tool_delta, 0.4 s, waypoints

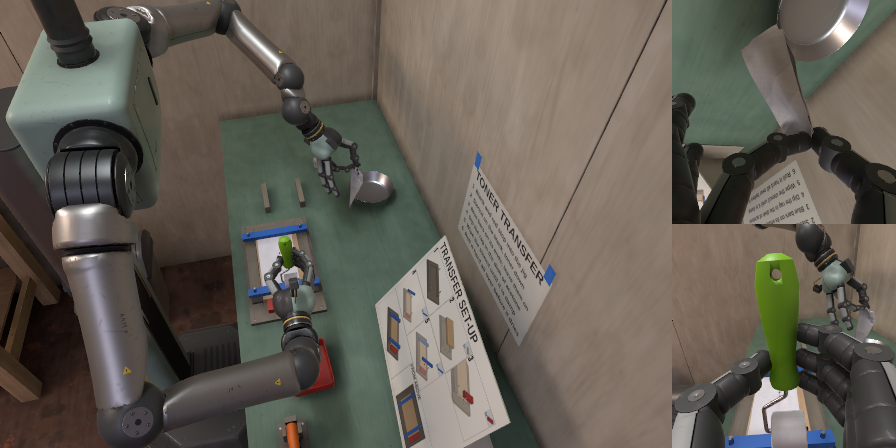R -128 876 675, -18 -5 98, 98 -2 18, 15, tips 0 -18 144, 23 16 146, 0 16 146, -23 16 145. L 17 919 1025, 58 81 -9, 64 -38 67, 0, tips 0 29 144, 23 -78 145, 0 15 138, -23 -78 145. Base. Camera 1108, -2 74 67, 100 2 0

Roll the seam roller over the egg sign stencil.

R500500500500500500485t500526487i500483493m500488496r500483492 L509525502499501420500t500474489i500500500m500522479r500500500 B500500500
